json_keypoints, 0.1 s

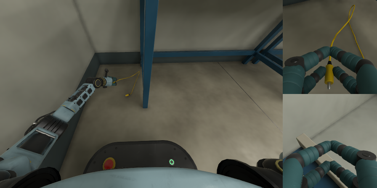R 395 -171 786, 51 60 61, -1 -71 70, 0, tips 19 -4 129, 19 6 130, -19 5 130, -19 -5 130. L 704 202 151, 71 -33 -61, -42 -91 1, 0, tips 19 5 131, 19 -6 131, -19 -13 132, -19 11 132. Base. Head -2 52. Camera 127 -3 702, 61 -2 -79, -4 -100 0
{"right": {"points": [333.8, -243.6, 712.3, 394.9, -164.1, 778.9, 394.7, -178.3, 793.0], "thumb": [18.6, -3.5, 129.2], "index": [18.6, 5.5, 130.4], "middle": [-18.6, 4.6, 130.2], "ring": [-18.6, -4.5, 130.2]}, "left": {"points": [618.3, 242.5, 224.8, 699.7, 193.2, 151.1, 708.1, 211.4, 150.9], "thumb": [18.5, 5.1, 130.8], "index": [18.6, -5.5, 131.3], "middle": [-18.6, -12.8, 131.9], "ring": [-18.6, 11.4, 131.7]}, "base": [0.0, 0.0, 0.000], "head": [-0.036, 0.909]}

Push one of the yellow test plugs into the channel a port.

{"right": {"points": [333.8, -243.7, 712.2, 394.9, -164.2, 778.9, 394.7, -178.4, 793.0], "thumb": [18.6, 22.2, 111.1], "index": [18.6, -34.2, 96.6], "middle": [-18.6, -33.6, 96.4], "ring": [-18.6, 33.6, 96.4]}, "left": {"points": [616.2, 240.3, 233.4, 698.1, 192.4, 159.2, 706.3, 210.6, 159.2], "thumb": [18.5, -6.2, 125.2], "index": [18.6, 13.1, 121.8], "middle": [-18.6, 7.3, 122.4], "ring": [-18.6, -8.4, 122.3]}, "base": [-0.1, 0.1, 0.000], "head": [-0.034, 0.909]}
